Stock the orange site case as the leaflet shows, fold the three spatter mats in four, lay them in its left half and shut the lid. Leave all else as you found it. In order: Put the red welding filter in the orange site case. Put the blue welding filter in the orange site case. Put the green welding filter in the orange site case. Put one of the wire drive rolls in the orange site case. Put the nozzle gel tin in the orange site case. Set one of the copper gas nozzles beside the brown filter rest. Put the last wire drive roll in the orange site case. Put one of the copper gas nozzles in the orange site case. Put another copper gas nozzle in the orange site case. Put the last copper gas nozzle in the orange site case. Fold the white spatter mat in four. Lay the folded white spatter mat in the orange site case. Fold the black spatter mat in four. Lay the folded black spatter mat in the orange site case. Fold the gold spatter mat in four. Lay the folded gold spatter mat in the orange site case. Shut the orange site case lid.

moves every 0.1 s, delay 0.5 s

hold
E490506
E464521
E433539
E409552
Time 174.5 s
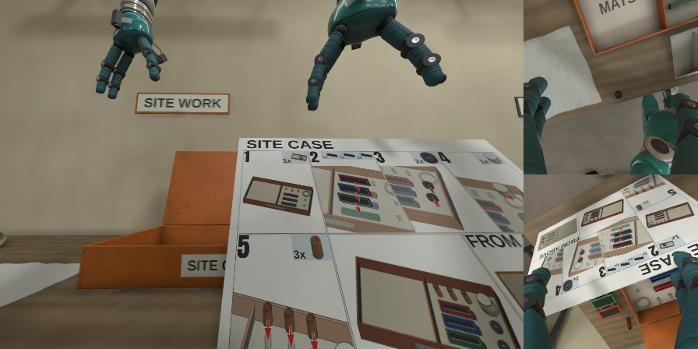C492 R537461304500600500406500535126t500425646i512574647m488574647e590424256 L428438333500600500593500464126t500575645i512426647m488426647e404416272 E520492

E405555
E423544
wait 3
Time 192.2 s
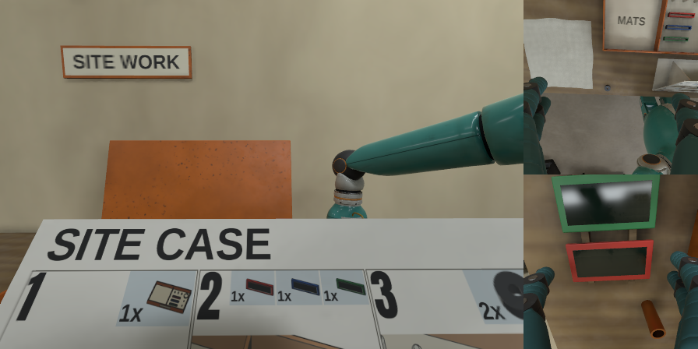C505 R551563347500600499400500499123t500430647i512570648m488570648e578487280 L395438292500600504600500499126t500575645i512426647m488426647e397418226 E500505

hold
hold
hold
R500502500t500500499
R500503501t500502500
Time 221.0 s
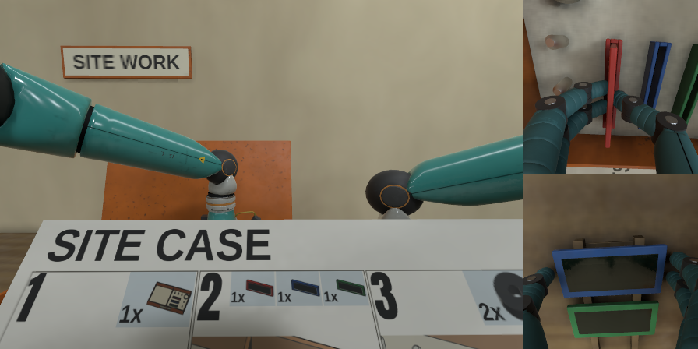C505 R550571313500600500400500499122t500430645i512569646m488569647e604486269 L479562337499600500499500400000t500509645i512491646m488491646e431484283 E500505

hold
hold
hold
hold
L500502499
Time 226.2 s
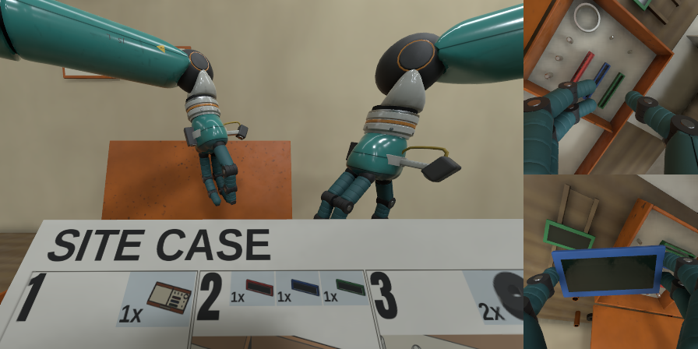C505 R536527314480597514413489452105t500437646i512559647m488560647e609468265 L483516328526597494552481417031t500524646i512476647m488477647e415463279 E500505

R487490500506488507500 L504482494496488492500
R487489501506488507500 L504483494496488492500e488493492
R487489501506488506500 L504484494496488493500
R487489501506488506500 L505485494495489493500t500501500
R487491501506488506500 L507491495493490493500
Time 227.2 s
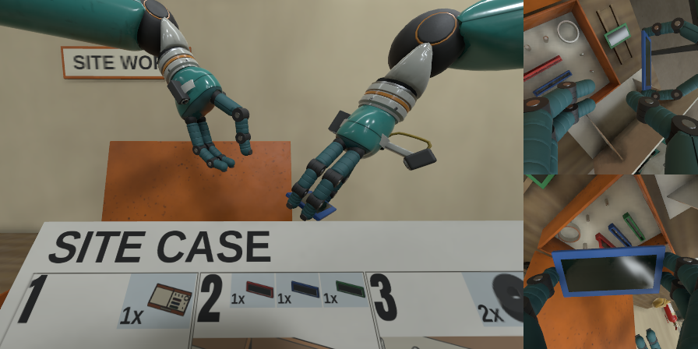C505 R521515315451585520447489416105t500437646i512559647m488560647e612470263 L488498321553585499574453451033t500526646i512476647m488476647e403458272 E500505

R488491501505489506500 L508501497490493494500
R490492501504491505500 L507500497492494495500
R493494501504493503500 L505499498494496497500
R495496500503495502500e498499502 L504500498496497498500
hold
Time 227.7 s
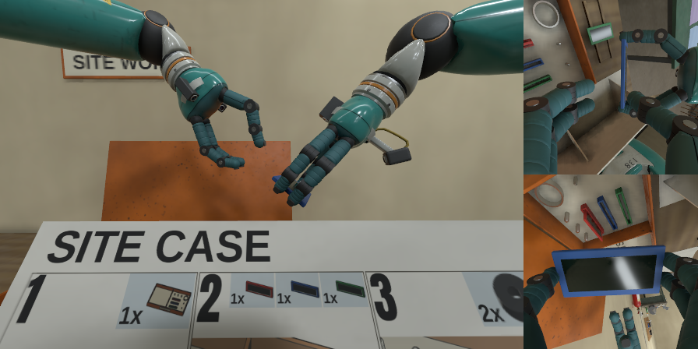C505 R514509315437576517469495405105t500437646i512559647m488560647e611474263 L494496319563577491573437473035t500527646i512475647m488475647e402461273 E500505

L501500500
L500499500500500499500
R500500500 L500500500
hold
Lt500499500i500501500
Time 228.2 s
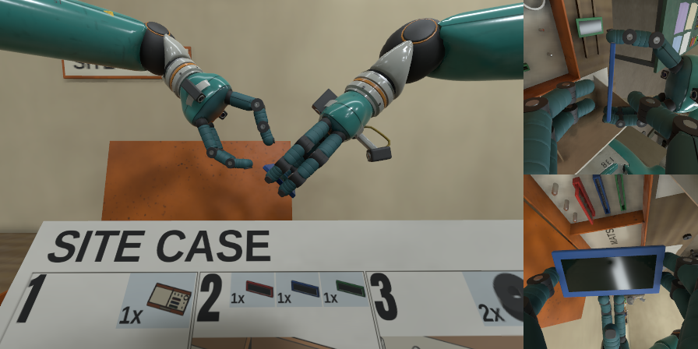C505 R509506316431571512483500402105t500437646i512559647m488560647e609477265 L497496318569571488570430487035t500527646i512475647m488475647e402464273 E500505

L502502500
L504504499m500502500
L505506499t500496499i500504499m500504499
L506506499t500496500
L507507499t500497499
L507507499t500495499i500505499m500505499
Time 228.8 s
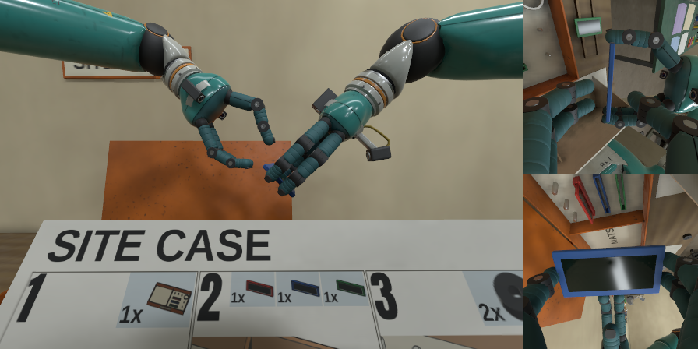C505 R509506316431571512483500402105t500437646i512559647m488560647e609476265 L497496318570571488570429488035t500527646i512475647m488475647e402464273 E500505

L507507499t500499500i500500501m500500501
L507507498t500497500i500502500m500502500
L507507499t500499501i500502501m500502501
L505506499t500499500i500502500m500502500
L504504499t500495499i500505499m500505499
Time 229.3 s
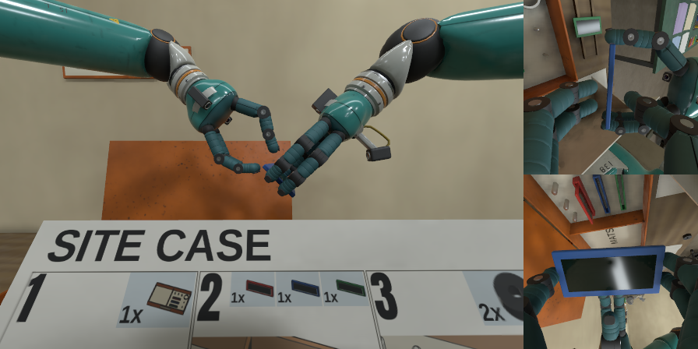C505 R509506316431571512483500402105t500437646i512559647m488560647e609476265 L500499317570571488570429487027t500523645i512478646m488478646e403465274 E500505

L503503499t500499500i500501500m500502500
Lt500496499i500504499m500504499
Lt500500501i500501500m500501500
Li500500501m500499500
Lt500501501i500499501
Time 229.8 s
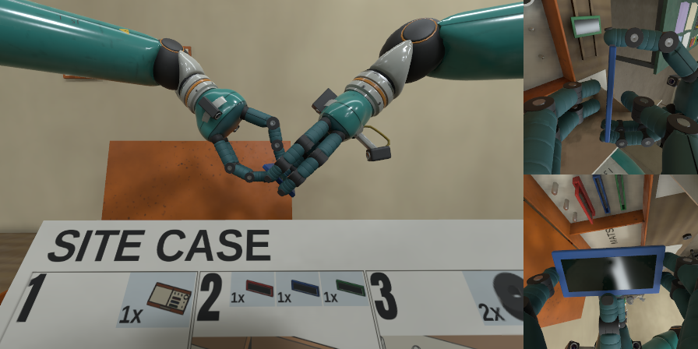C505 R509506316431571512483500402105t500437646i512559647m488560647e609476265 L504503317570571488569429487021t500520645i512481647m488481647e405467275 E500505

Lt500497500i500503500m500503500
Lt500495500i500506500
Lt500495500m500504500
Lt500495500i500505500m500504500
Lt500495500i500506499m500504500
Lt500495500i500506499m500504500
Lt500501500i500501499m500504500
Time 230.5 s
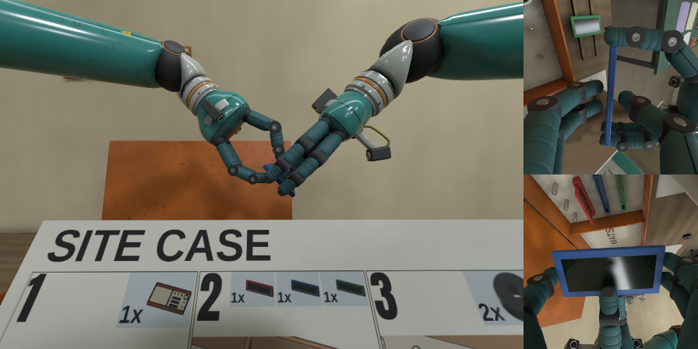C505 R509506316431571512483500402105t500437646i512559647m488560647e609476265 L504503316570571488570429487014t500516645i512485647m488485646e406467275 E500505

Lt500495498i500504498m500503499
Lt500487493i500510495m500508496
Lt500480489i500516493m500513493
Lt500479489i500517492m500515493
R500500500 Lt500481489
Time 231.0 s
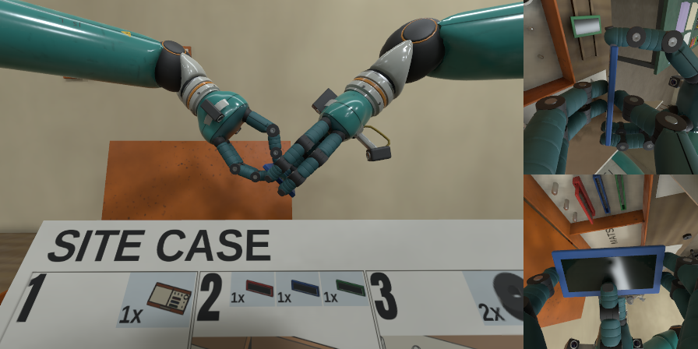C505 R509506316431571512482500402105t500437646i512559647m488560647e609476265 L504503316570571488570429487003t500510646i512490647m488490647e405467275 E500505

hold
Lt500481490
hold
Rt500509502i500492501m500494501
Rt500503500i500497500m500498500
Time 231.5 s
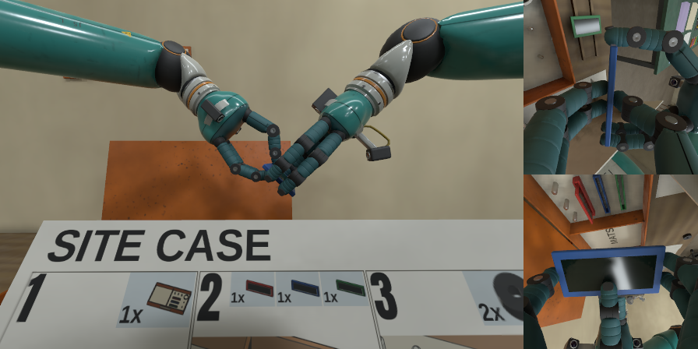C505 R509506316431571512483500402105t500437646i512559647m488560647e609476265 L504504316570571488570429487000t500508645i512491646m488491646e406467275 E500505

Rt500499500i500501500m500501500
Rt500498500i500502500m500502500
Rt500497500i500503500m500503500
Rt500496500i500504500m500504500
Rt500493500i500509500m500508500
Rt500495500m500507500
hold
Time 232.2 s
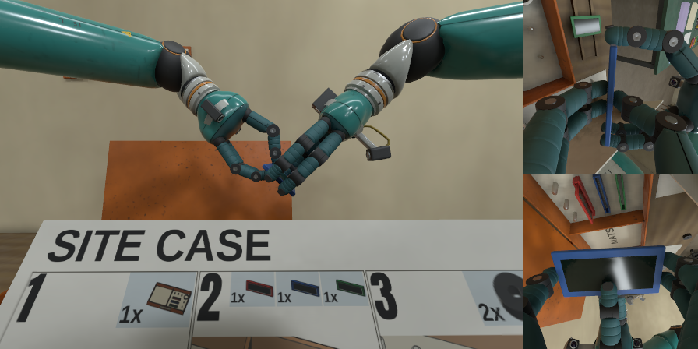C505 R509506316431571512483500402107t500436645i512560646m488560647e609476265 L504503316570571488570429487000t500508645i512491646m488491646e406467275 E500505

hold
hold
hold
hold
hold
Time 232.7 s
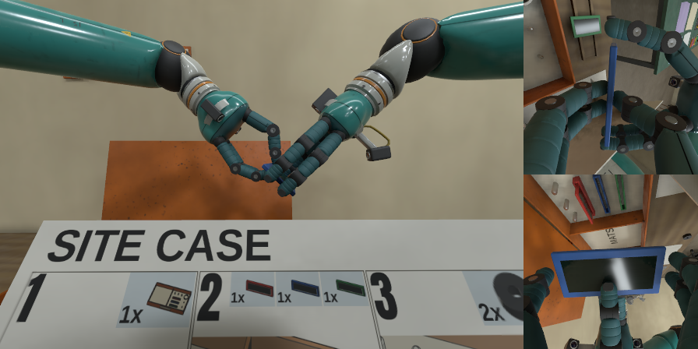C505 R509506316431571512483500402121t500429645i512568646m488568647e609476265 L504503316570571488570429487000t500508645i512491646m488491646e406467275 E500505

R504496499
R508492499
R510490499
R509490498
R509491498
R508491499
R505494499
R502498500
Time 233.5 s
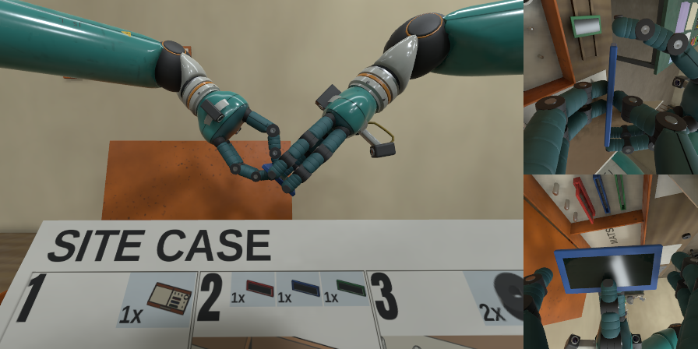C505 R511504315431571512482500402125t500428645i512571646m488570647e610475264 L504503316570571488570429487000t500508645i512491646m488491646e406467275 E500505

hold
hold
R504502501498502499500 L498502501501502502500
R509503502496503497500 L495505502503504503500
R513504504494505494500 L492508502506506505500
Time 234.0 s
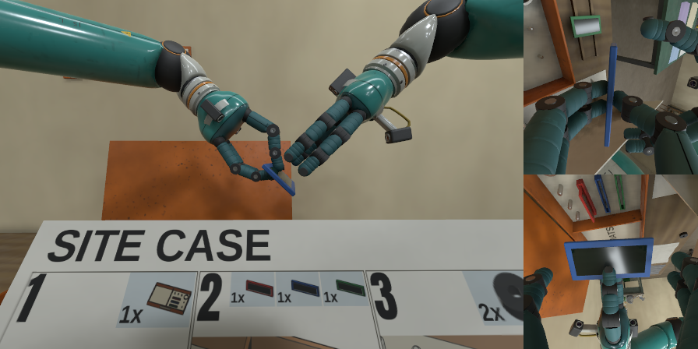C505 R515500315431571513482500402125t500428645i512571646m488570647e612474262 L504503316570571488570429487000t500508645i512491646m488491646e405467275 E500505

R516505505493507492500 L490509503508508506500
R518506505492508492500 L489509504509509507500
R518507505491508492500 L489511503508509507500
R518506505491508491500 L490511503508509507500
R518506505492507491500 L490510503508509507500
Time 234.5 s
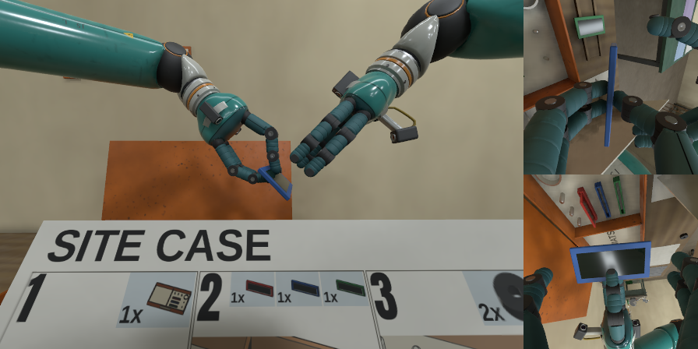C505 R517501315432573512480498402125t500428645i512571646m488570647e613473262 L503505317568572488571431484000t500508645i512491646m488491646e406467276 E500505

R518506505492507491500e496490502 L489510503508509507500
R517507505492508492500 L489510503508509507500t500482490m500515492
R517507506492508492500 L489511503509509507500
R516508506492508492500 L489511503509509507500e499494499
R514509505493510492500 L489510503508509507500
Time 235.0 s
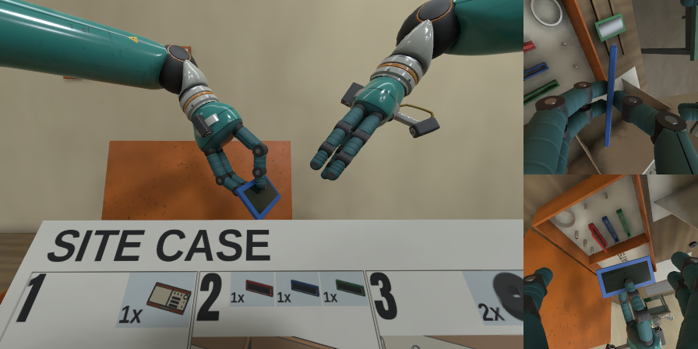C505 R528504318447584508464486408125t500428645i512571646m488570647e612469262 L497511319555583490574446460000t500508645i512491646m488491646e407466276 E500505

R511512505495511493500 L489510503508509507500
R508515505496512494500 L490510502507509506500
R505516505497512495500 L492510502506510506500
R505516504498513495500 L494511502505511506500
R505517504498513495500 L495510502504512506500
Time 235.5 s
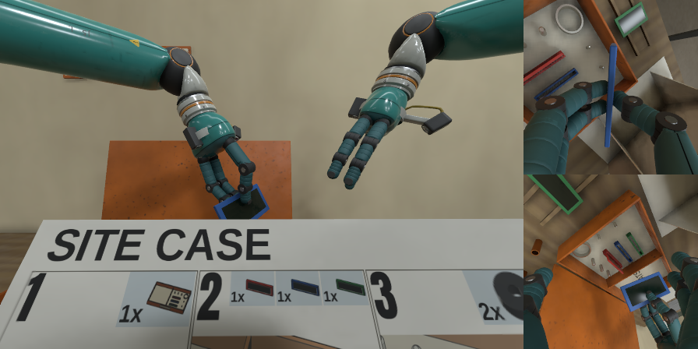C505 R537508320459591502450479416125t500428645i512571646m488570647e609466264 L491516321544590494572461442000t500508645i512491646m488491646e407465276 E500505

R505517505498513495500 L496510502503512505500
R505517505497513495500 L496509502503512505500
R505517505497513495500 L496510501502513505500
R505517505498513495500e494499504 L497509501502513506500
R504516504498513495500 L497510501502512506500
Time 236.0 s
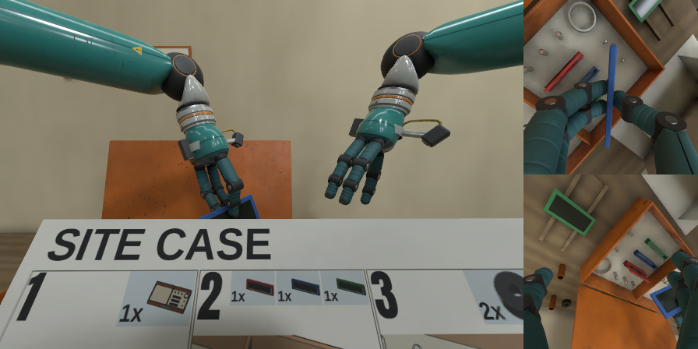C505 R542516323470595503430480431125t500428645i512571646m488570647e608466265 L486522322533595499563477426000t500508645i512491646m488491645e408464276 E500505

R505515504498513495500 L497509501503512505500
R505517504497513495500 L496510501502513505500
R505517505497513495500 L496510501502513505500
R505517505498513495500 L497510501503512505500
R505517505498512494500 L496509501503512505500
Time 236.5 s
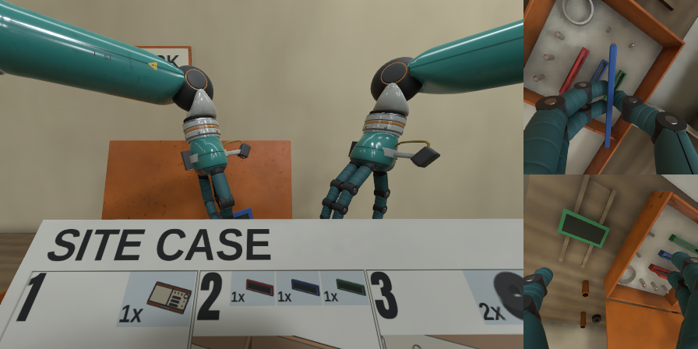C505 R545525326480598504414484452125t500428645i512571646m488570647e605468267 L483527323522597497545487412000t500508645i512491646m488491645e412466278 E500505

R505517505497513495500 L496509501502513506500
R504517505498513495500 L497510501502513506500
R504520504498511495500 L497512501502512505500
R503524503498509496500 L497515501502510504500
R502530502499506498500 L498523501502507503500
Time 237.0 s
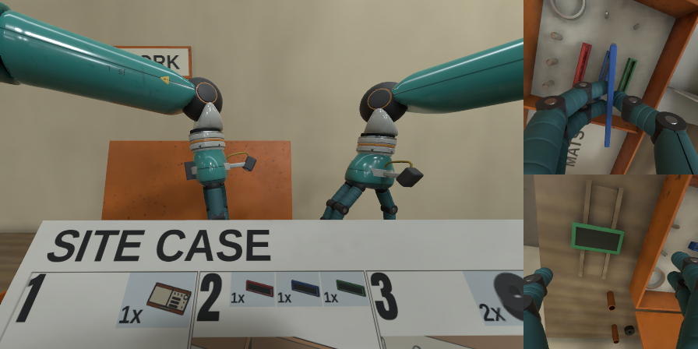C505 R548535328491600503403492477125t500428645i512571646m488570647e602470270 L481533324511599497522495403000t500508645i512491646m488491645e415467279 E500505

R501534501 L499530500501504502500
R501533501e496514502 L499531500
R500529501 L500528500
R500522500 L500522500
R500517499 L500516500
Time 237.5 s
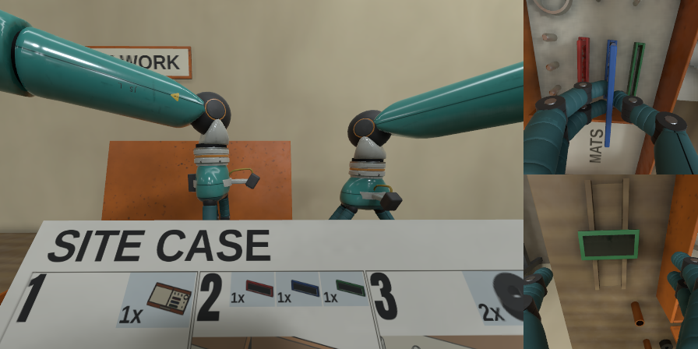C505 R550547330500600500400500498125t500428645i512571646m488570647e597474273 L479540324501600500501500400000t500508645i512491646m488491645e418469280 E500505

R500508500 L500508500
R500502500
hold
R500500500
hold
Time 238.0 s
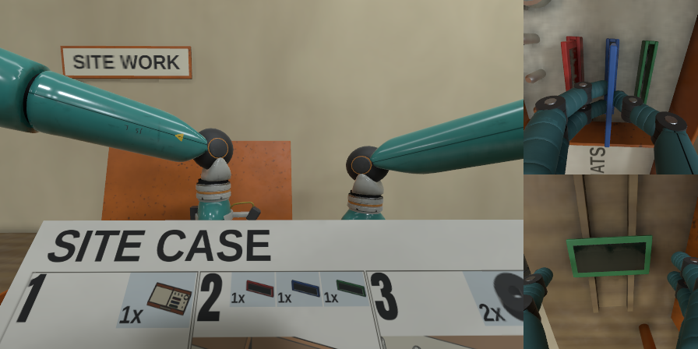C505 R550562330500600500400500499125t500428645i512571646m488570647e594482274 L479555324500600500498500400000t500508645i512491646m488491645e420477281 E500505

L500501500
L500503500
L500504500
L500504500
L500504500
L500504500
L500504500
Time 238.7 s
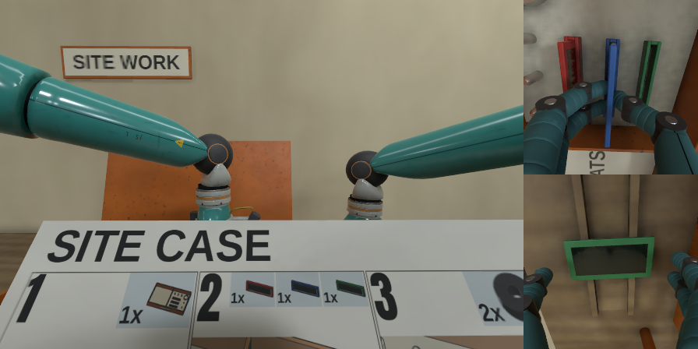C505 R550563331500600500400500499125t500428645i512571646m488570647e594484274 L479556324500600500498500400000t500508645i512491646m488491645e420479281 E500505

L500504500
L500504500
L500503500
L500503500
L500504500
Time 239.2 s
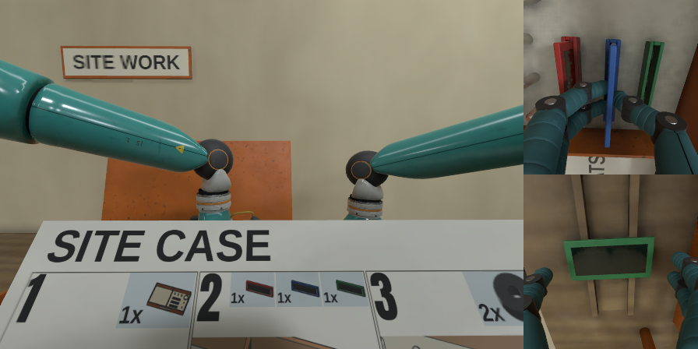C505 R550563331500600500400500499125t500428645i512571646m488570647e594484274 L479559324500600500498500400000t500508645i512491646m488491645e420480281 E500505

L500504500
L500504501
L500504501
L500504500
L500504499e501498500
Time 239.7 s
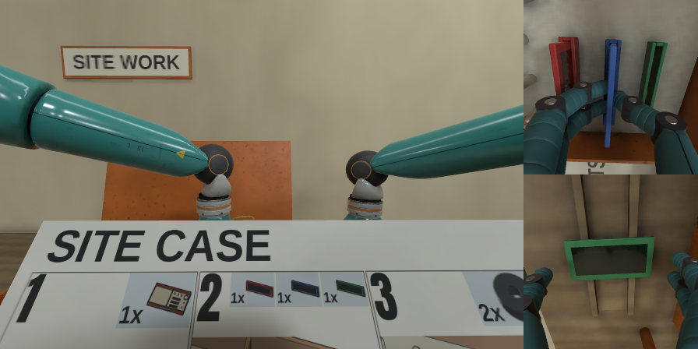C505 R550563331500600500400500499125t500428645i512571646m488570647e594484274 L479561324500600500498500400000t500508645i512491646m488491645e421481281 E500505

L500505499
L500506500
L500508500
L500500500
hold
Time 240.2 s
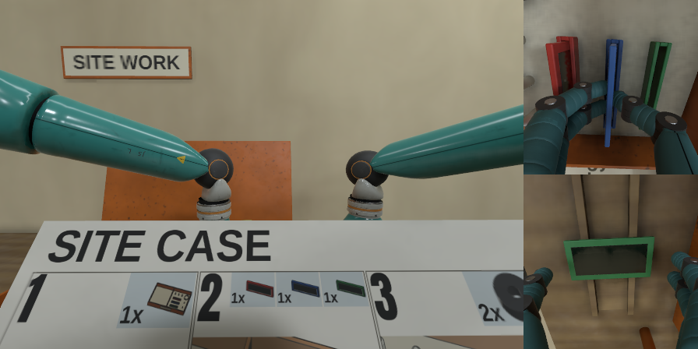C505 R550563331500600500400500499125t500428645i512571646m488570647e594484274 L479563325500600500498500400000t500508644i512491646m488491645e421482281 E500505

hold
hold
hold
hold
R500503500 Lt500484493i500515494m500513495
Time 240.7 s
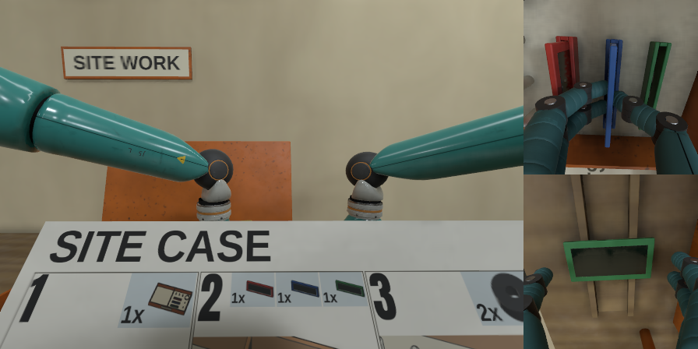C505 R550564330500600500400500499125t500428645i512571646m488570647e594484274 L479563325500600500498500400000t500508644i512491646m488491645e421482281 E500505

R500507500t500501500i500499500 Lt500490496i500510496m500509497
R500511499 L500501499t500496499i500504499m500503499
R500513499 Lt500500499i500500499m500500499
R500513499 L500501500t500501499i500498499m500498499
R500510500t500501500i500499500 Lt500499499i500501499m500501499
R500508500m500499500 Lt500500499i500499500m500499500
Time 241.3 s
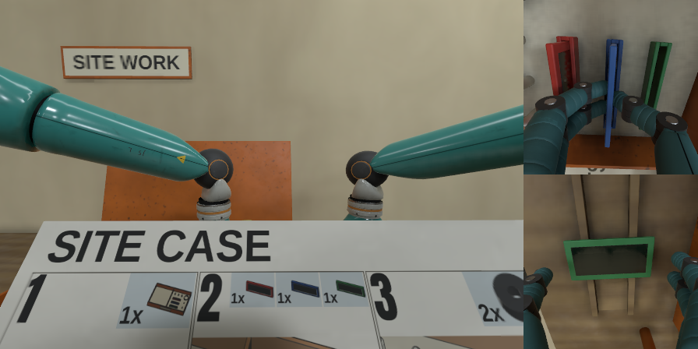C505 R550564331500600500400500499125t500428645i512571646m488570647e594484274 L479563325500600500498500400000t500508644i512491646m488491645e421481281 E500505

R500506499 Lt500506500i500494500m500495500
L500500500t500508501i500492501m500492501
Lt500507501m500494501
Li500497501m500497501
hold
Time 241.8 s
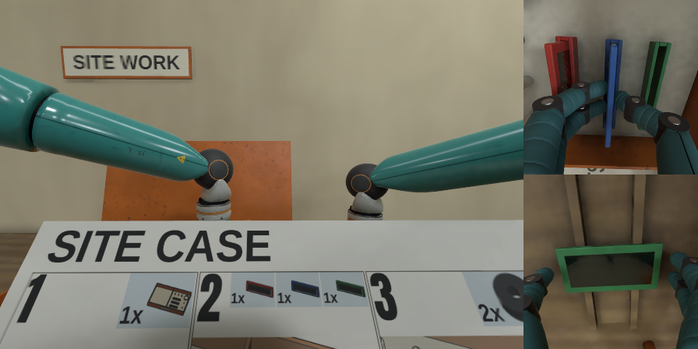C505 R550570330500600500400500499124t500429645i512570647m488570647e593487274 L479563324500600500498500400004t500511644i512489646m488489645e421481281 E500505

hold
hold
Rt500504500i500496500m500496500
Rt500512500i500488500m500488500
Ri500488500
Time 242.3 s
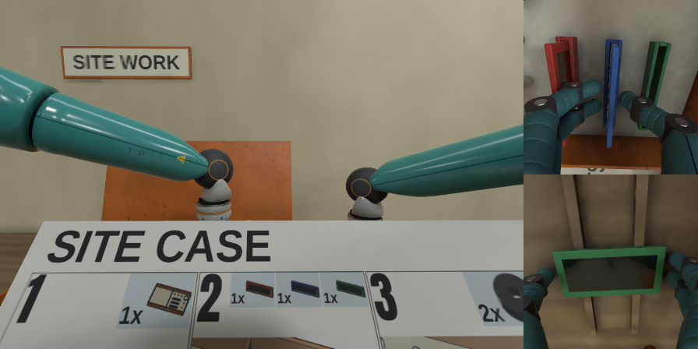C505 R550571330500600500400500499122t500430645i512569647m488569647e593488274 L479563324500600500498500400019t500518645i512482647m488483646e421481281 E500505

Rt500509500i500490500m500490500
Rt500499501i500499500m500501500
Rt500504502i500497501m500498501
Rt500510503i500494502m500495502
Ri500493502m500493502
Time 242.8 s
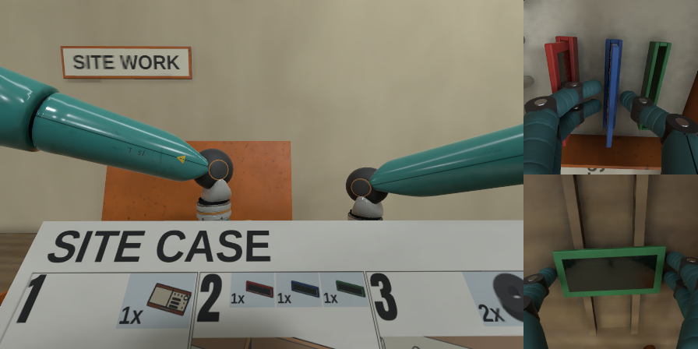C505 R550571330500600500400500499117t500432645i512566647m488567647e593488274 L479563324500600500498500400019t500519645i512482647m488482646e421481281 E500505

R500501500t500513501i500490501m500490501
Rt500512501
hold
Ri500490501
hold
